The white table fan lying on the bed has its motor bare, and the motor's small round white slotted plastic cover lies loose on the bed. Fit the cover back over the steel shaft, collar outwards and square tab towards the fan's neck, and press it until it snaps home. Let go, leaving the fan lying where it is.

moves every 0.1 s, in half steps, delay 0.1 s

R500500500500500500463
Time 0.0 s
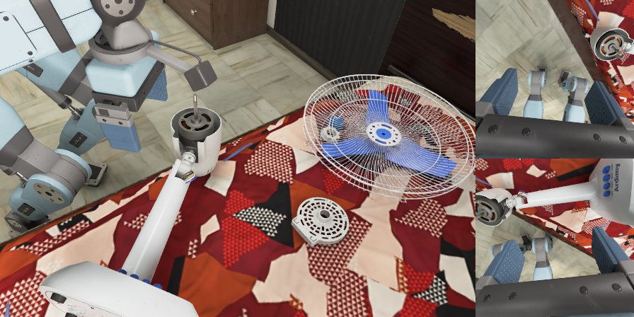C550 R468588338500600500480500402094e380555293 L489580452500600500480500402094e462555546

R510502503499500497500
R528506508497500493500
R553510513496502488500
R575516519494502482500
R590518524495502478500
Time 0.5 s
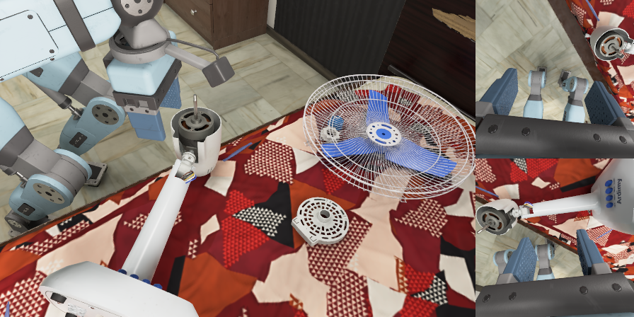C550 R476589340507600498479499402057e383556295 L489580452500600500480500402094e462555546

R600518528492504474500
R603518527492504474500
R605518528492502474500
R605518528490502473500
R603518527490504473500
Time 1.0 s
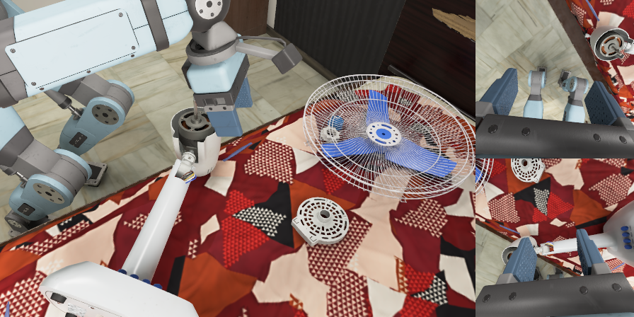C550 R504595347528595490476497403057e399559307 L489580452500600500480500402094e462555546

R603518527490504473500
R605518528490502473500
R602518529492502474500
R600516528492504474500e551508575
R590512524491502476500e546508575
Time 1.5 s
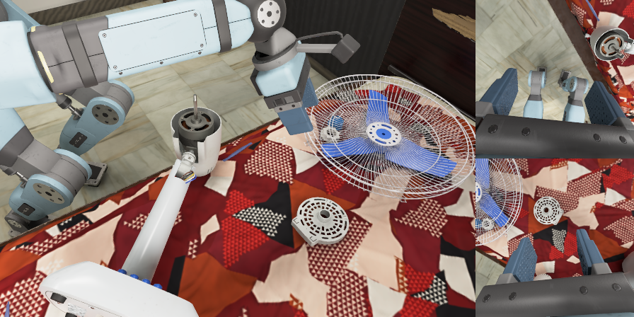C550 R532600355549585482472496404057e414561324 L489580452500600500480500402094e462555546

R576512520494502480500
R557508514495502485500
R536504510495502490500
R520502505497500493500
hold
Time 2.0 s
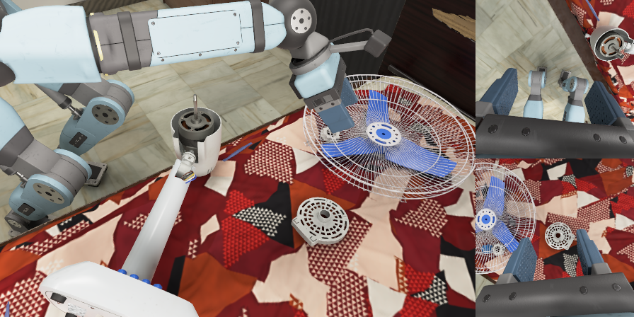C550 R548602359560576476470494405057e424561341 L489580452500600500480500402094e462555546

hold
R500500500
R500502500 L500502500
R500510500e500510500 L500510500e500510500
R500520500e500520500 L500520500e500520500
R500528500e500530500 L500528500e500528500
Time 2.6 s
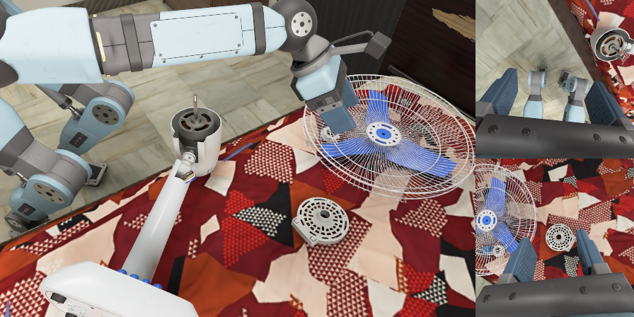C550 R548604359560576477470494405057e425562342 L489581452500600500480500402094e462556546

R500536500e500536500 L500536500e500534500
R500544500e500540500 L500544500e500542500
R500550500e501544503 L500550500e500546500
R502546501e499542502 L500546500e500544500
R500542500e500542500 L500542500e500542500
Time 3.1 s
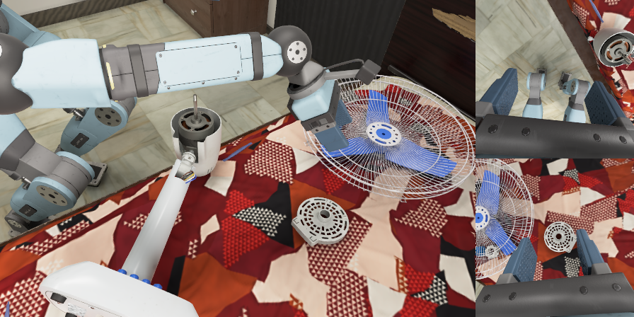C550 R548616359560576477470494405057e424572342 L489593452500600500480500402094e461566546

R500540500e500542500 L500540500e500542500
R500544500e500544500 L500544500e500544500
R500544500e500544500 L500546500e500544500
R501544498e500544500 L500544500e500544500
R501544498e500544500 L500542500e500544500
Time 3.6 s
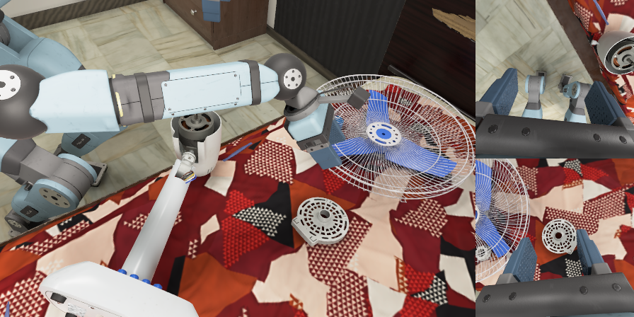C550 R548628359560576477470494405057e424584342 L489605452500600500480500402094e461578546

R500544500e500544500 L500544500e500544500
R500544500e498544499 L500544500e500544500
R500544500e498544499 L500544500e500544500
R500544500e498544499 L500544500e500544500
R500542500e498544499 L500542500e500542500
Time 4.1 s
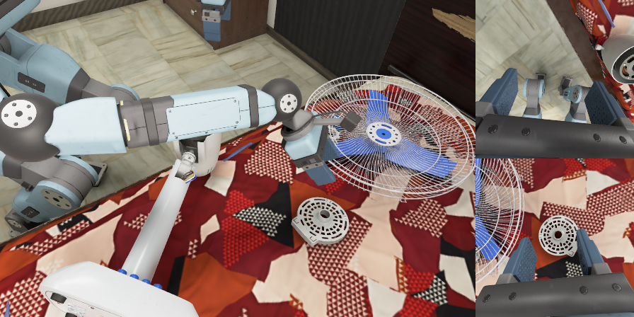C550 R548640359560576477470494405057e425596342 L489617452500600500480500402094e461590546

R500542500e498542499 L500542500e500542500
R500540500e498542499 L500540500e500542500
R500542500e500542500 L500542500e500544500
R500544500e500542500 L500542500e500542500
R500542500e498542499 L500542500e500542500
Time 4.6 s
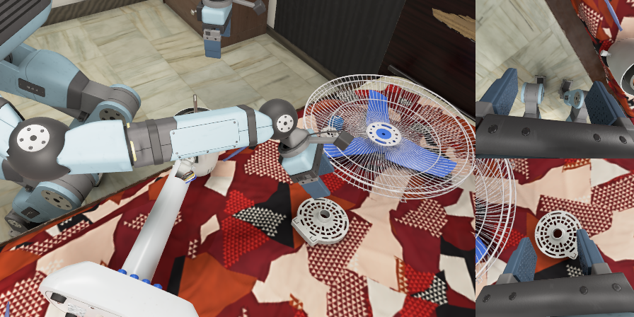C550 R548652359560576477470494405057e425608342 L489629452500600500480500402094e461602546

R500540500e498542499 L500540500e500542500
R500542500e500542500 L500542500e500542500
R500542500e500542500 L500542500e500542500
R500534500e499540497 L500536500e501538498
R500524500e500532496 L500524500e501530498
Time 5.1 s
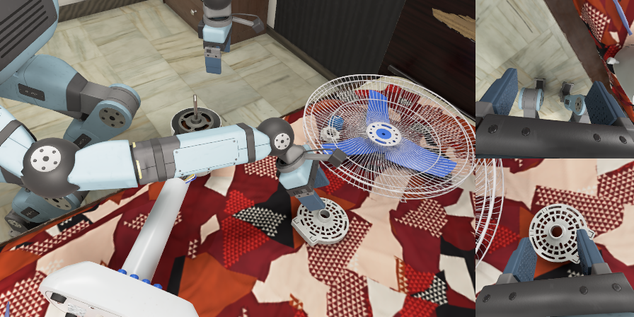C550 R548663359560576477470494405057e425620342 L489640452500600500480500402094e461614546

R500514500e499520497 L500514500e501518498
L500506500
hold
hold
hold
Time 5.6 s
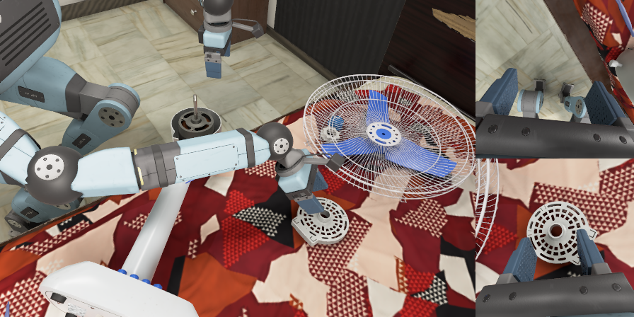C550 R548665359560576477470494405057e425624342 L489643452500600500480500402094e462618546

hold
R507510497
R516522493
R526534492
R530538490
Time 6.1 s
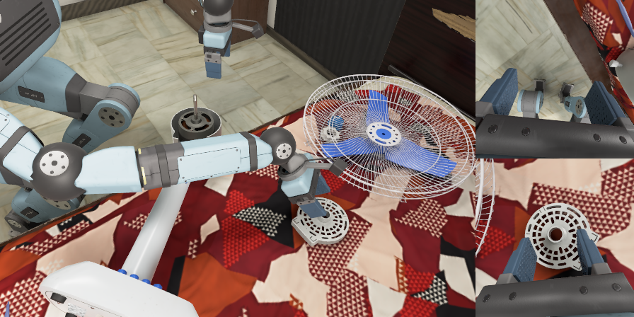C550 R551669358560576477470494405057e426624344 L489643452500600500480500402094e462618546

R528534489
R524528491501500498489
R518520494
R510514495
R505506499
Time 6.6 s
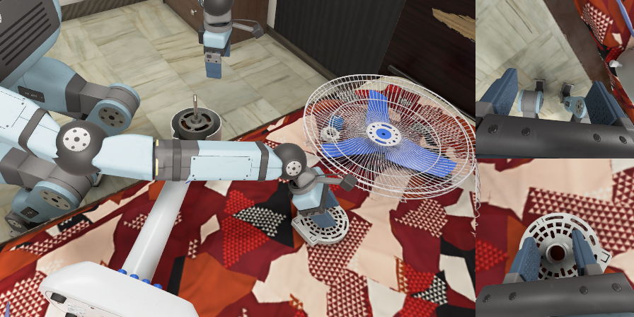C550 R557676356561576477470495405046e430624357 L489643452500600500480500402094e462618546

hold
hold
R500500500500500500460
R500502500500500500460
R500502500500500500460
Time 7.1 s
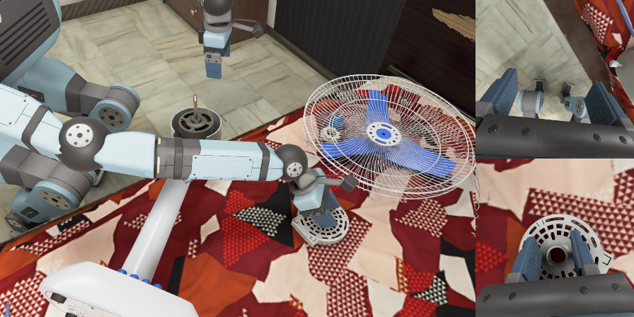C550 R557677356561576477470495405031e431623359 L489643452500600500480500402094e462618546

R500500500500500500490
R500500500500502500490
R500500500500502500490
R500500500500500500500
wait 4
R500482500
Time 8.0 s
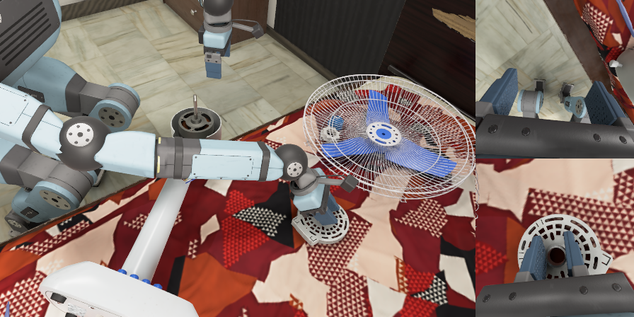C550 R557677356561576477470495405027e431623360 L489643452500600500480500402094e462618546

R500460500500498500500
R496432502500490500500
R491414506500484500500
R481404512500482500500
R470400522500480500500e480482432
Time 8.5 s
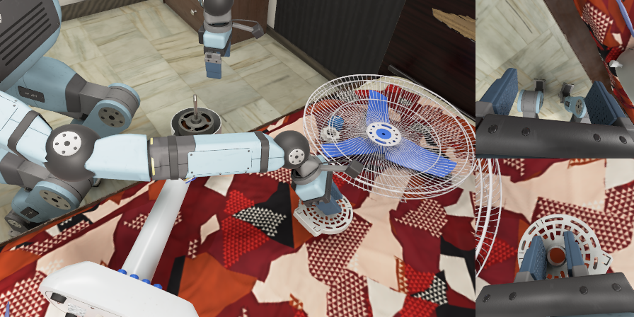C550 R557664356562576480476495403027e429620350 L489643452500600500480500402094e462618546

R456408530500480500500
R443418536502480501500
R433428541502478501500
R427436547500478500500
R423442550499480502500
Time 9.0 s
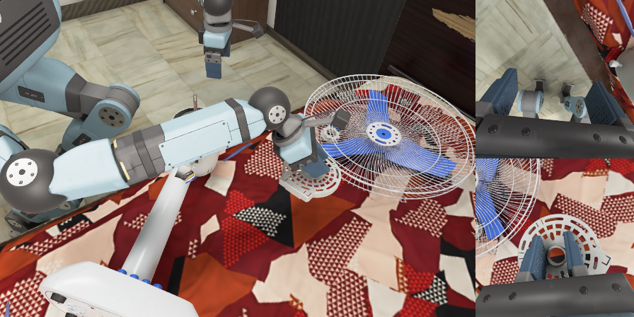C550 R543640365565576493495495400027e421616331 L489643452500600500480500402094e462618546

R423444550501480503500e474496461
R422444551502480501500
R420448552500480500500
R417452553500478500500
R416458554501478503500
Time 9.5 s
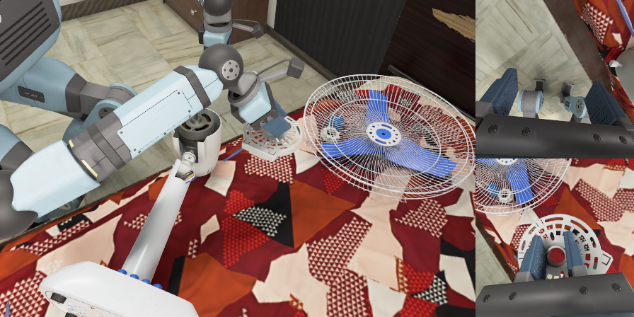C550 R522624379565576505513495401027e414614319 L489643452500600500480500402094e462618546

R413466555501480503500
R412474557500480500500
R411482558500480500500
R412490557501480503500e489508491
R422496551501482503500
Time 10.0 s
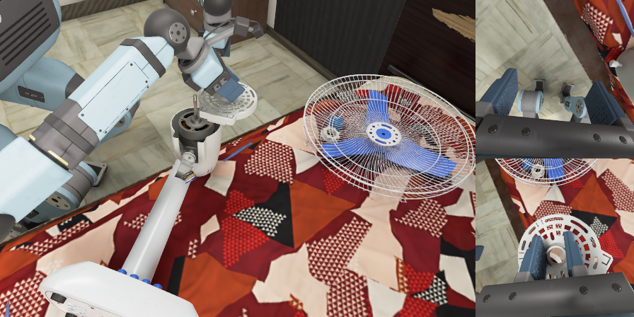C550 R498616394563576517532494405027e409611313 L489643452500600500480500402094e462618546

R436502541500486500500
R455502529500490500500
R473502518502492501500
R487502511
hold
